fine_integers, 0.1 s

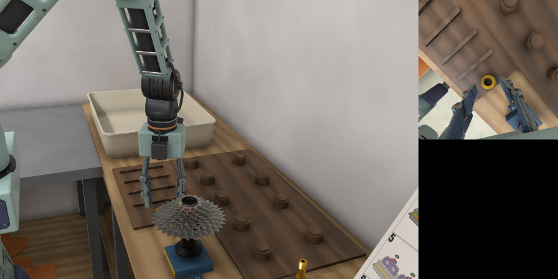R 398 37 54, 1 0 -100, 90 -43 1, 61. Base. Camera 171 -753 574, 36 84 -41, 93 -38 3
39767,3678,5390,26484,16744,89,6051,0,0,0

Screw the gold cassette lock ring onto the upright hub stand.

39880,3763,4990,26496,16718,91,5053,-2,-16,0
